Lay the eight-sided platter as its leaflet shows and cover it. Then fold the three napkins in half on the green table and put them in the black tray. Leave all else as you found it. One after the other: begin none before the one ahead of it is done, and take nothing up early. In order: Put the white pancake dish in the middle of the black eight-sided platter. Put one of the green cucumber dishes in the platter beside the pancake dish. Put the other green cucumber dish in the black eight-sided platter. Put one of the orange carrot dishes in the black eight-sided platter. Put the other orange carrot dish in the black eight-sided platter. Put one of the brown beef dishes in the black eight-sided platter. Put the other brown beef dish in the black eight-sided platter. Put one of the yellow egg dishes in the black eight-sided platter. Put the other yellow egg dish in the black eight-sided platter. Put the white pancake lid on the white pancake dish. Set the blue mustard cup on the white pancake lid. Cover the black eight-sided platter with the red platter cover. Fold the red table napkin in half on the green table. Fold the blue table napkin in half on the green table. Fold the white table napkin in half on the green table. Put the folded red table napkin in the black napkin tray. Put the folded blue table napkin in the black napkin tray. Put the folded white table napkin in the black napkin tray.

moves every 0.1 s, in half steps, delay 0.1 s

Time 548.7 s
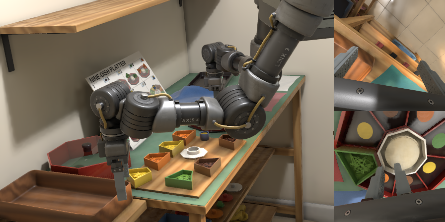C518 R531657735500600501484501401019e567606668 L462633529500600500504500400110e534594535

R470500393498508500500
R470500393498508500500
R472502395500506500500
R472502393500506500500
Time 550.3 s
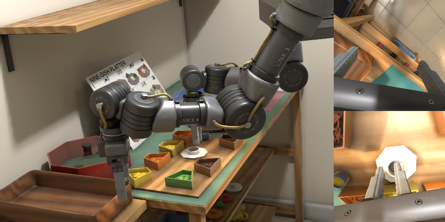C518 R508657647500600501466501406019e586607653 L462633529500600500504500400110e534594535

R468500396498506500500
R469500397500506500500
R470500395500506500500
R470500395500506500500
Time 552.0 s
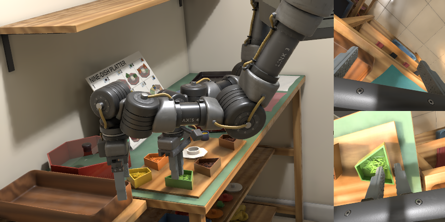C518 R492657589499600500454500411019e554603637 L462633529500600500504500400110e534594535

R500504500
R498508502
R498510502
R498510502
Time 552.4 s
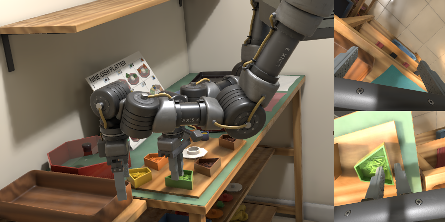C518 R492658589499600500454500411019e554603637 L462633529500600500504500400110e534594535

R500510500
R500512500
R500512500
R500510500
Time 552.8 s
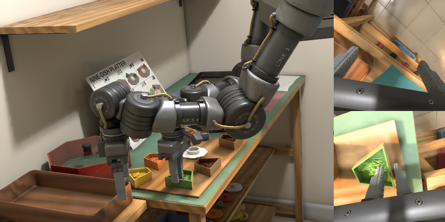C518 R492661589499600500454500411019e554603637 L462633529500600500504500400110e534594535

R500508500
hold
hold
hold
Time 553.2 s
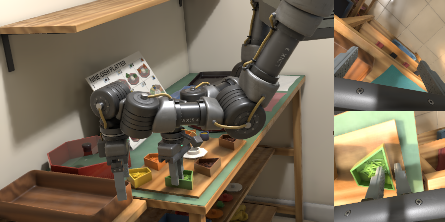C518 R492662589499600500454500411019e554603637 L462633529500600500504500400110e534594535

R500500500500500500481
hold
hold
hold
hold
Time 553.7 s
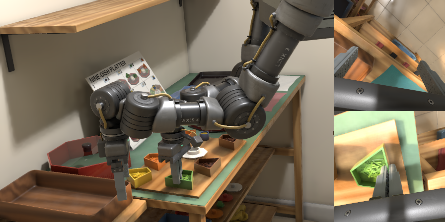C518 R492662589499600500454500411002e554603637 L462633529500600500504500400110e534594535

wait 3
R500496500
R500492500
R500484502
R502478502
R503472506
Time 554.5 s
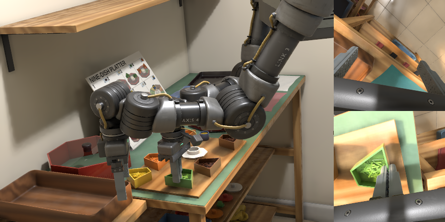C518 R492661589499600500454500411002e554603637 L462633529500600500504500400110e534594535

R504472512
R510476529500498500500
R517484548500496498500
R524492569500494498500
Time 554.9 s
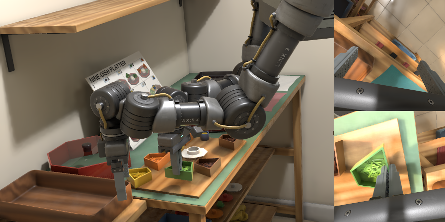C518 R493655592499600500455499411002e555604639 L462633529500600500504500400110e534594535

R528496581502492500500
R534500590502492500500
R534500590500492500500
R532500590500492500500
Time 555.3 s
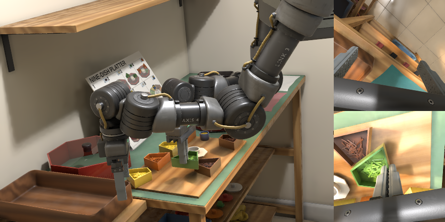C518 R498654608500600500459500409002e565607647 L462633529500600500504500400110e534594535

R532500590502492500500
R532500590502492500500e560500519
R532500590502492500500
R534500590500490500500
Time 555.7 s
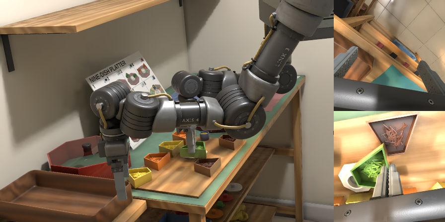C518 R505654626500600500465500406002e578607653 L462633529500600500504500400110e534594535

R532500590500490500500
R532500590502492500500
R532500590502492500500
R531500588502492500500
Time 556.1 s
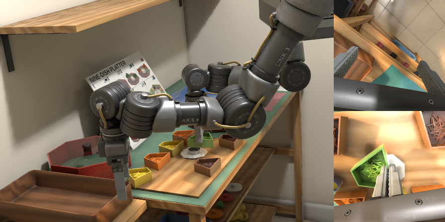C518 R511654645500600499471499404002e589607653 L462633529500600500504500400110e534594535

R531500588500492500500
R531500588500492500500
R532500590502492500500
R530500591502492500500
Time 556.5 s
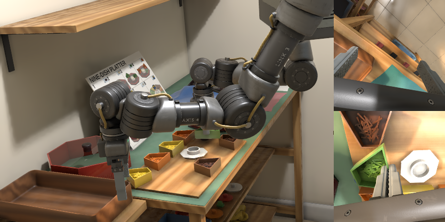C518 R518654663499600499477499403002e594606648 L462633529500600500504500400110e534594535

R530500591502492500500
R530500591500492500500
R529500589502492500500
R529500587500492500500
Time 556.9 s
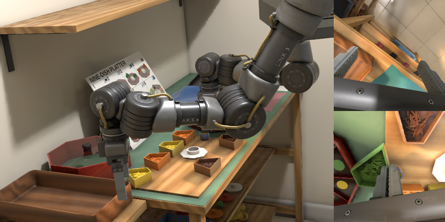C518 R525654682499600500483499402002e592606643 L462633529500600500504500400110e534594535

R528502581502494500500
R522506566500494500500
R516510550
R508512527
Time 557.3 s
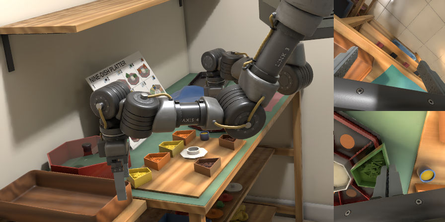C518 R531655698499600500487500401002e586606644 L462633529500600500504500400110e534594535

R504514512
R500512502502500500500
R500508500
R500504498
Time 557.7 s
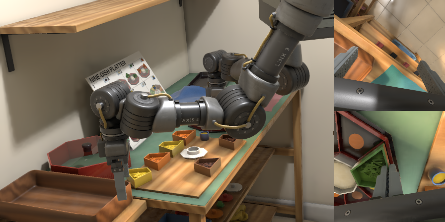C518 R532658702499600500488500401002e584607645 L462633529500600500504500400110e534594535

hold
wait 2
R498500500
hold
R498502500
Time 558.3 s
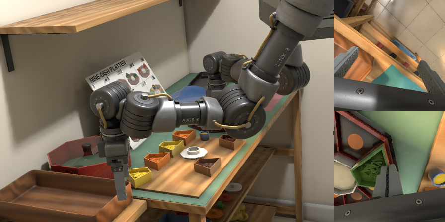C518 R532658702499600500488500401002e584607645 L462633529500600500504500400110e534594535

R496504501
R496508501
R498508500
R500510500500498500500
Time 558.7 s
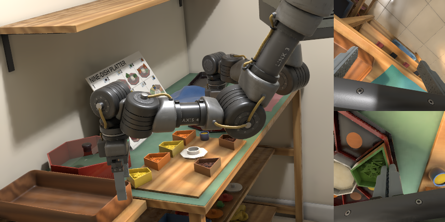C518 R531659702499600500488500401002e584607645 L462633529500600500504500400110e534594535

R500510500
R500510498
R502508500
R502506500
